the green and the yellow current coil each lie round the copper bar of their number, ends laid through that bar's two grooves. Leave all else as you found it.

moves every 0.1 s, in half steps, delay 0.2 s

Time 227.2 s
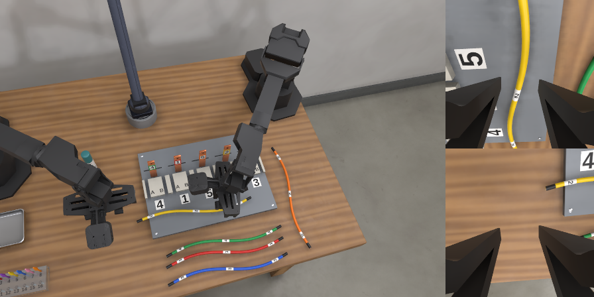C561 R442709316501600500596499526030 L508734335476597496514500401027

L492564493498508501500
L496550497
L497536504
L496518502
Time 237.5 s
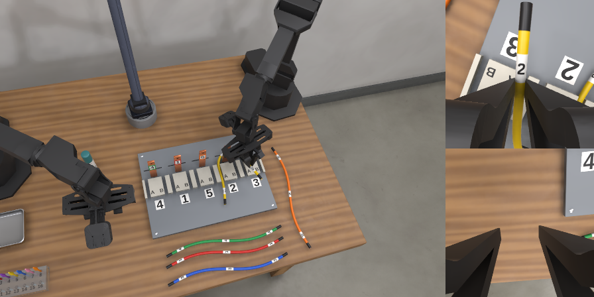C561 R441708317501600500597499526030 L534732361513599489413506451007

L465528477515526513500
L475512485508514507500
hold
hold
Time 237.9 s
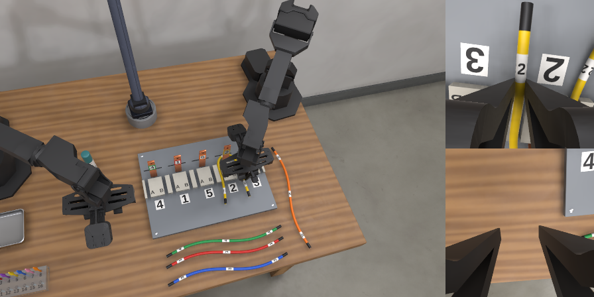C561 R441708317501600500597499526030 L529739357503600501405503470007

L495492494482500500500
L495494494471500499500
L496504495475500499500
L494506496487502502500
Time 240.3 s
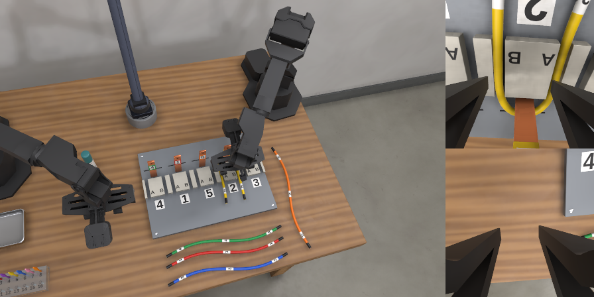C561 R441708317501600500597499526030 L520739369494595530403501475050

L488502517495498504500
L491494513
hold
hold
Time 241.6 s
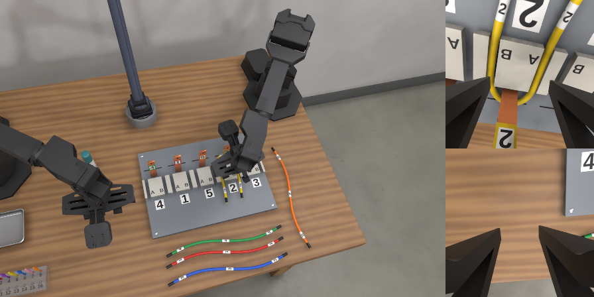C561 R441708317501600500597499526030 L521731358488596525414502449037

L545490334485382492500
L549496330486380493500
L550502332487382495500
L548520346489396496500
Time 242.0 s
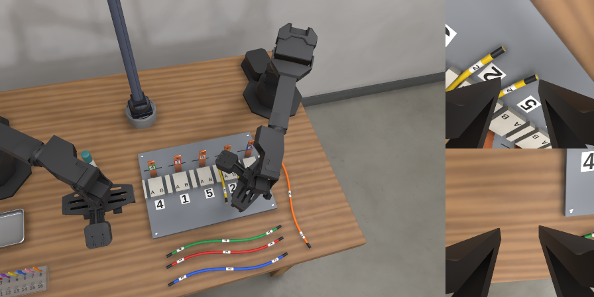C561 R441708317501600500597499526030 L527730334483598509462502407030

L542534371490414498500
L528532411492444497500
L517516448493470499500
hold
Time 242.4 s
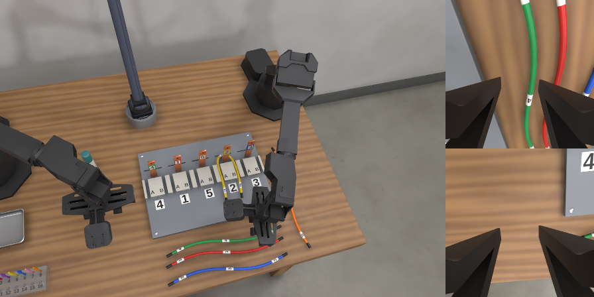C561 R441708317501600500597499526030 L534736314484599497515500401030

hold
L488514494496500500497
L479540501496502502500
L476560505
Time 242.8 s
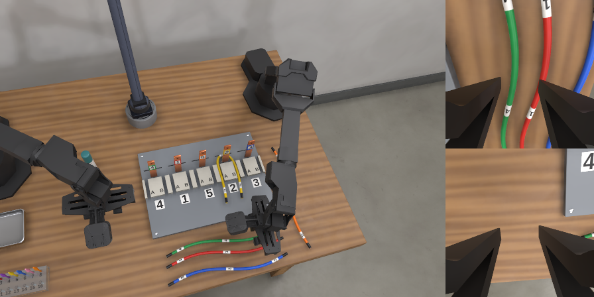C561 R441708317501600500597499526030 L535737312484599496517499401027

L478564506
L486548502
L492528502
L494512501498502501500
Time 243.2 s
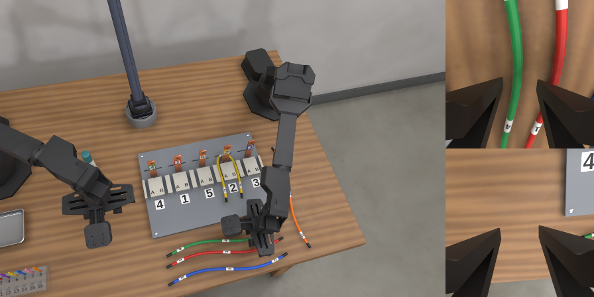C561 R441708317501600500597499526030 L532747313484599496516499401027

hold
L495500498498502501473
hold
hold
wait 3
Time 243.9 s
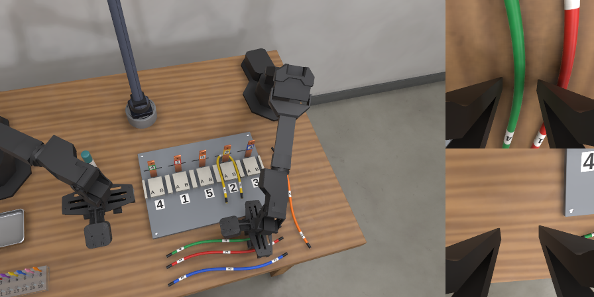C561 R441708317501600500597499526030 L532748313484599496516499401027

hold
L497500495
hold
hold
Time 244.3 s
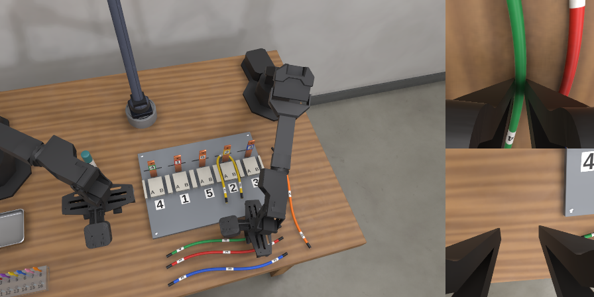C561 R441708317501600500597499526030 L532748314483599497516500401007

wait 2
L497430490492500502500
L498364486487498502500
L498312487
L499278485
L497276493483498501500
L493294503483492501500
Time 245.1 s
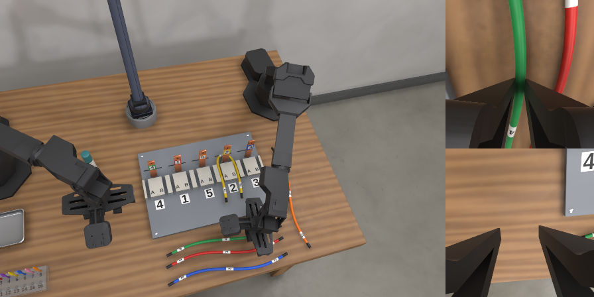C561 R441708317501600500597499526030 L532734313484599498516500401007

L476322520486478502500
L456350537486462502500
L430374558487444504500
L411394574487430504500
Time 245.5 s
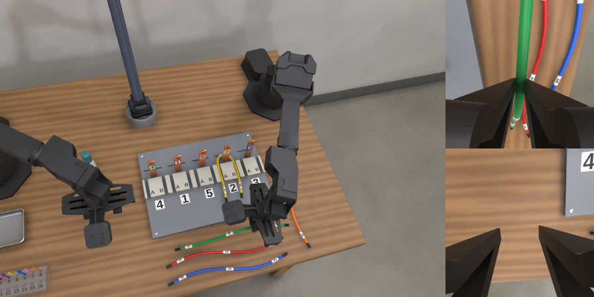C561 R441708317501600500597499526030 L530714315485599495527499404007

L400408583486422507500
L396418588486418507500
L393424591486416507500
L391432592487416506500
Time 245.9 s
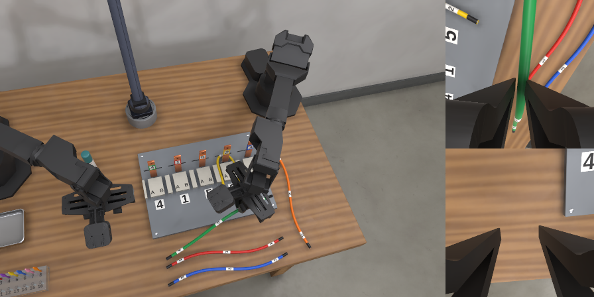C561 R441708317501600500597499526030 L516706326488598487565498424007

L388442596488418508500
L386452599488420508500
L378472598490420507500
L372488599492418506500
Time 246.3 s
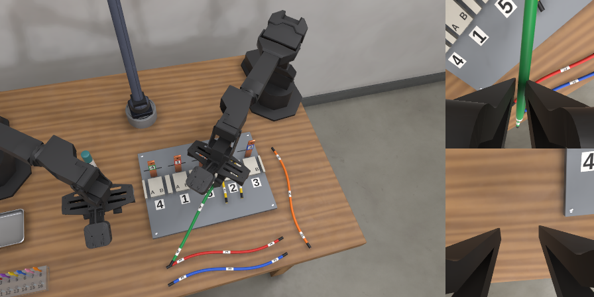C561 R441708317501600500597499526030 L499703340496598482593497464007

L370492600492418506500
L374500598495420507500
L384516591494428510500
L400528583493442517500
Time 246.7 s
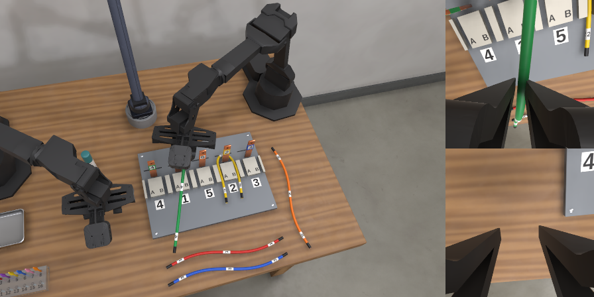C561 R441708317501600500597499526030 L479703355503598478599500511007

L428536563487462528500
L456538543483480539500
L481520525484492536500
hold
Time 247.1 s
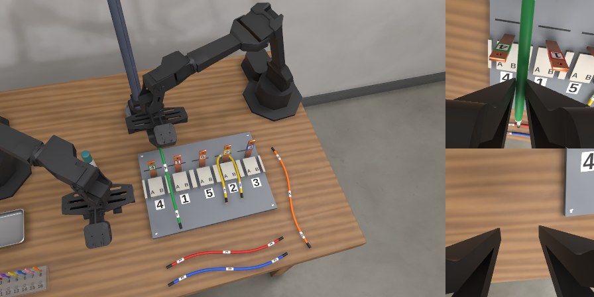C561 R441708317501600500597499526030 L467711366501597477593508536007

hold
hold
L502512499497500504500
L503562496499498498500
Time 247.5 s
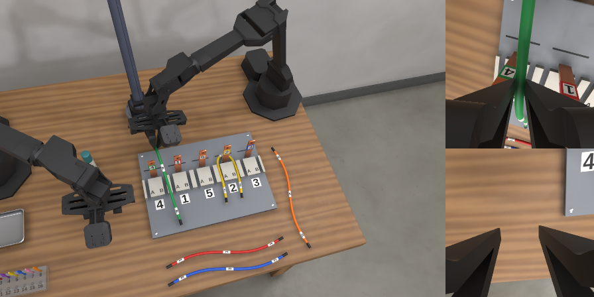C561 R441708317501600500597499526030 L466716368492596473591519538007

L502600495500498496500
L501622493502498495500
L497612495505500491500
L497592495507500488500
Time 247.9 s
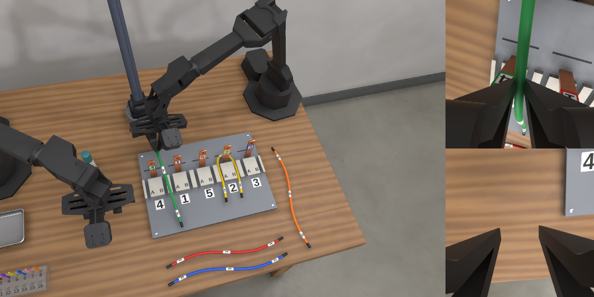C561 R441708317501600500597499526030 L466726367493596473591517539007

L498572496515500480500
L496552495520500473500
L493528495516500479500
L493510495509500487500
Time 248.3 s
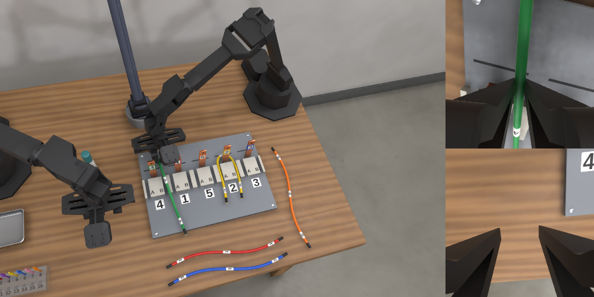C561 R441708317501600500597499526030 L466741368501598479592507539007

hold
L495492494
L496492495501500502515
hold
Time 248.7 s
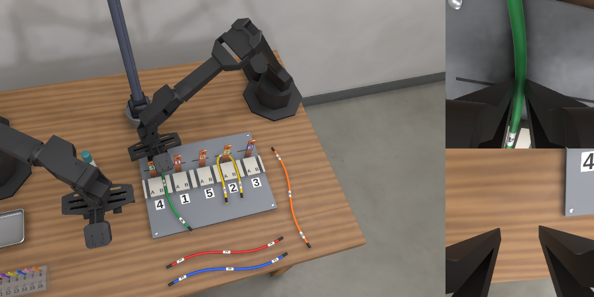C561 R441708317501600500597499526030 L466745368510598485592497539007

R499470498 L493484495495500509518
L486444493476500538500
L488394497459500566500
L488346503456500574500
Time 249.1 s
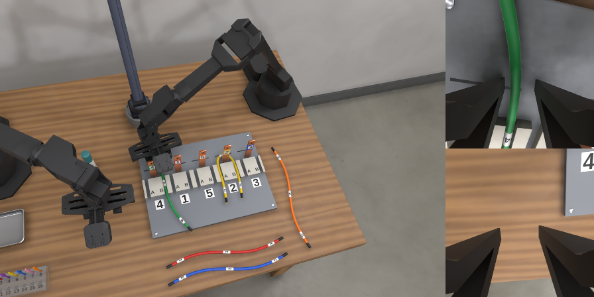C561 R441708317501600500597499526030 L467745368510598485592496539028

L493308508462502565500
L499296507473504542500
R501470506497500493536 L513304505485504520500
R515474550497492493500 L562348510504506498500
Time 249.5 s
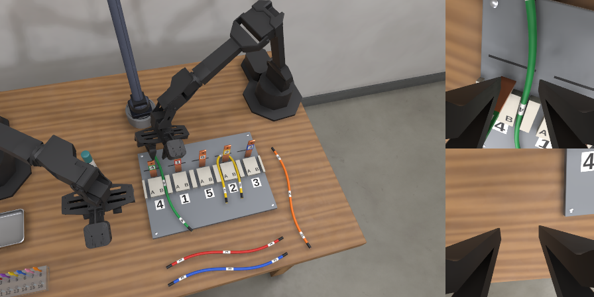C561 R441708317501600500597499526030 L466725369478592467587534536030

R531478603496482491500 L610390512517506485500
R541478647495474489500 L644428513527504478500
R542476666494470487500 L653448513529502477500
R545482667495470489500 L652462516528500480500
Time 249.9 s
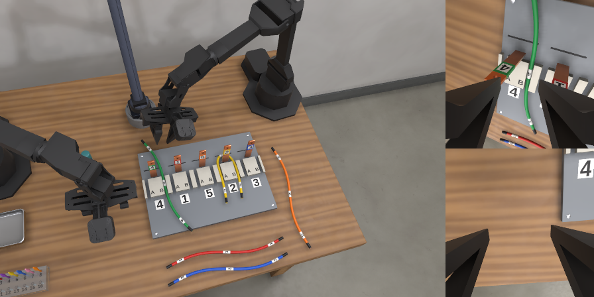C561 R444709324500600500595500530058 L475712370483595473590526534030

R547496664497470493500 L647468516524498482500
R547510653498472492500 L640470515522498485500
R547530639499476494500 L630470513518498487500
R538560617498480496500 L596472512512498492500
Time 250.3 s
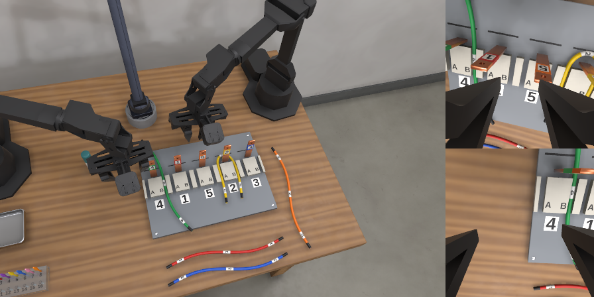C561 R450710350502600499589498545066 L498710372497599489593507536030

R530584594499484498500
R524602577499486498500
R518610565497488499500
R513584545
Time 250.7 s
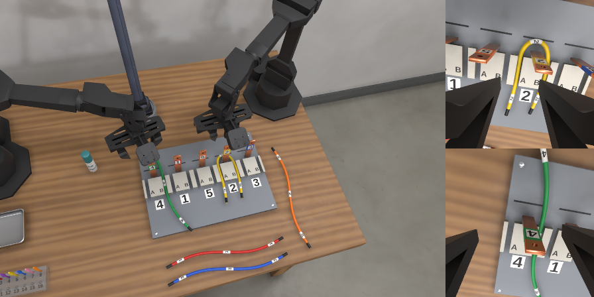C561 R456722369503600499584498555066 L512709373503600498593498537030

hold
R503518512
hold
R503502505503500501461
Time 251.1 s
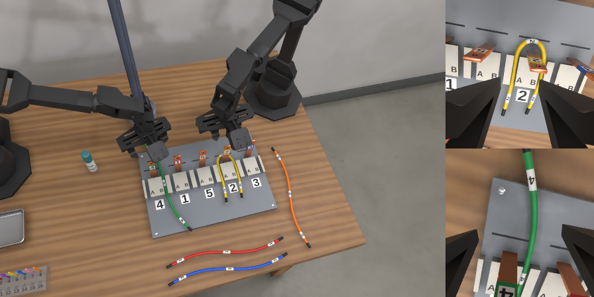C561 R457733375503600498582498557066 L512709373503600498593498537030

R510518522510496506500
R515536537518494514500
R516552534517494512500
R510558522511498508500
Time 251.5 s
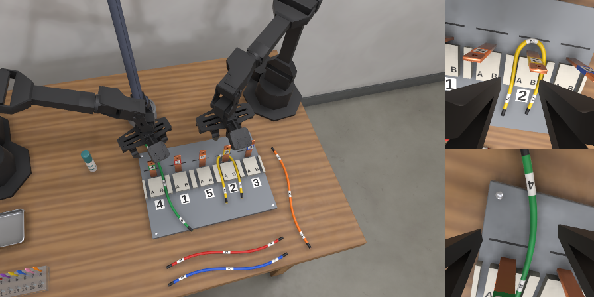C561 R458736377499600502581499559047 L513709373503600498593498537030

R509546509
R510526502504500498472
R509512500
hold
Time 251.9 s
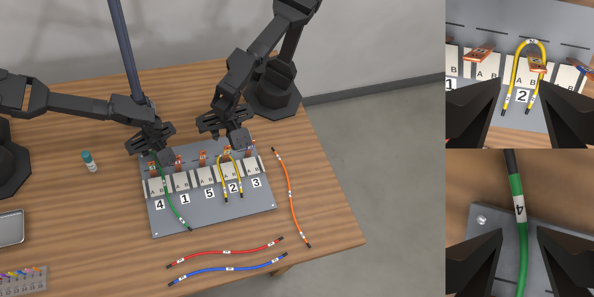C561 R459744380495600506580500560026 L513709373503600498593498537030

hold
hold
hold
hold
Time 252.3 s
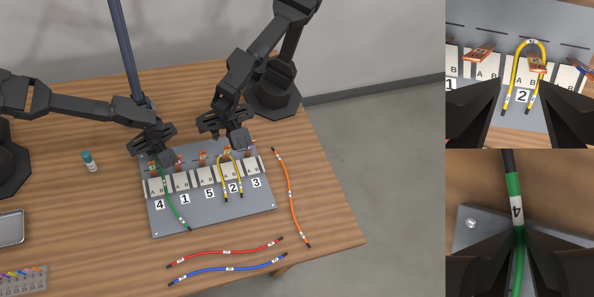C561 R459744380496600507580499560007 L513709374503600498593498537030

hold
R455474504511474504500
R413448513523448507500
R377432521534426515500
R375422522535420519500
R403422502529418528500
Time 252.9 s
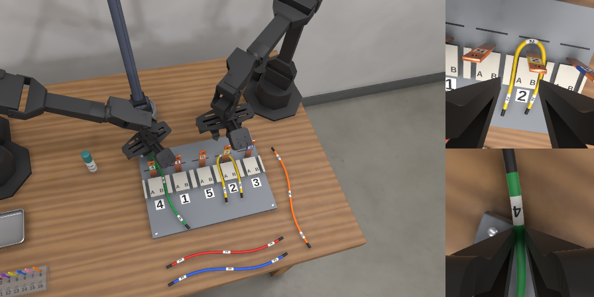C561 R449743381487598514565498576007 L513709374503600498593498537030

R432430475517416541500
R461426450506414550500
R482430431497412555500
R496438418494408552500
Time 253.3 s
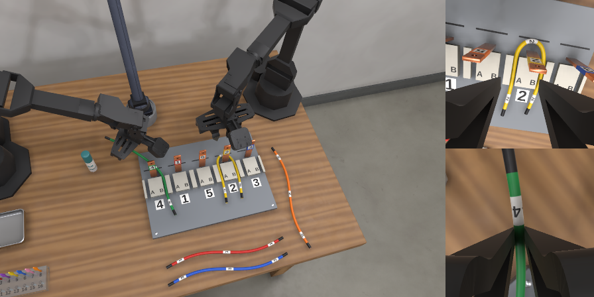C561 R435733378456589511517497598007 L513709374503600498593498537030

R506440411495404540500
R516442408495398522500
R525446408497396504500
R534460408500396487500
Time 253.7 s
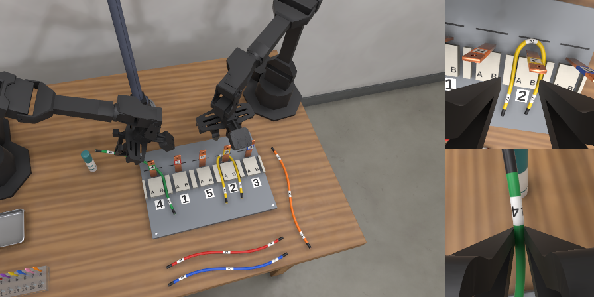C561 R435726366440578484471497596007 L513709374503600498593498537030

R544472410506396475500
R551476411513396467500
R556484413521398465500
R562494417528400466500
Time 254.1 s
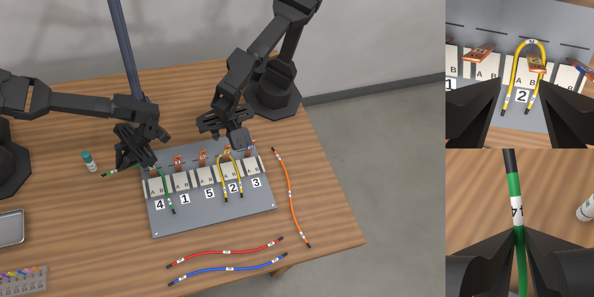C561 R441726352461582458423495563007 L513709374503600498593498537030

R570504424537404471500
R576520437542408477500
R579534451544416486500
R573532472537432489500
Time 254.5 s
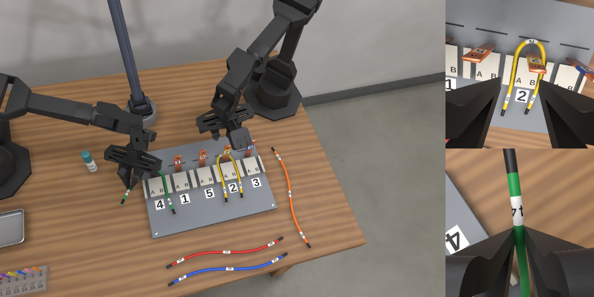C561 R452733340495594466400497506007 L513709374503600498593498537030

R565532489527448492500
R550522498516470492500
R534506501508484494500
hold
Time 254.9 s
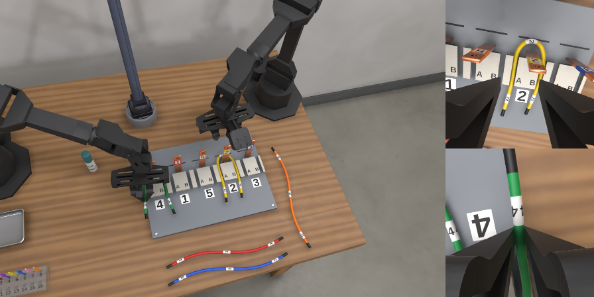C561 R459738338504598480402499478007 L513709374503600498593498537030

R514490498
hold
R513482498489500490500
R513478500477498484500
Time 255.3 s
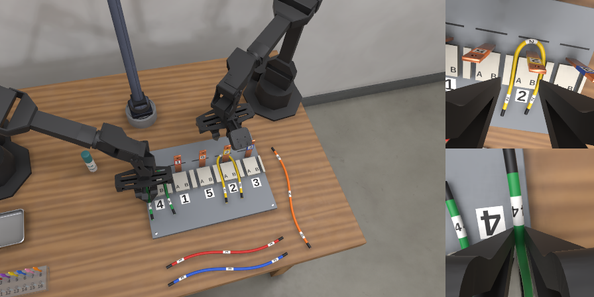C561 R460739338505598481403500476007 L513709374503600499593498537030

R508494503476496487500
R503514505488494494500
R505514502501494497500
R510512497511496499500
